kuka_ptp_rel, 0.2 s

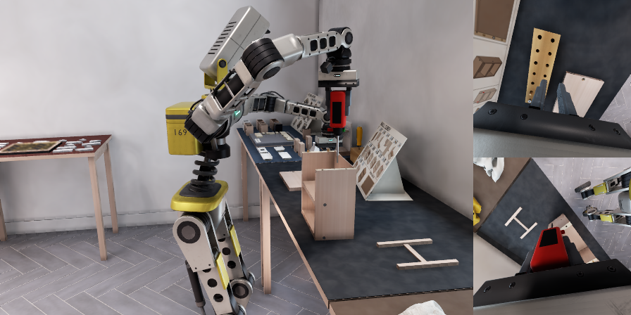R joints 135 28 -112 84 -52 96 154, 443 -139 1240, 1 0 -100, -97 23 -1, 42. L joints 73 72 -84 89 85 -80 -56, 434 433 925, 0 0 -100, -96 -28 0, 22. Torso joints 463. Base. Camera 380 -1414 1432, -19 95 -25, 98 18 -3

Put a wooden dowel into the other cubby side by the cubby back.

R: PTP_REL {A1 0.02, A2 0.05, A3 0.00, A4 0.06, A5 0.00, A6 -0.01, A7 0.01}
R: GRIP(32.0)
L: PTP_REL {A1 -2.47, A2 -0.50, A3 -0.25, A4 -6.43, A5 0.62, A6 3.17, A7 -5.89}
